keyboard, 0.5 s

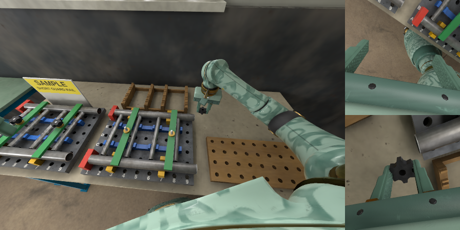R 151 430 384, -1 100 1, -98 -1 22, 34. L -393 198 109, 1 100 0, 97 -1 26, 110. Base. Head -15 51. Camera 524, 0 77 63, 100 0 0

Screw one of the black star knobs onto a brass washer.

R> a126 r26 s40 q24 x10
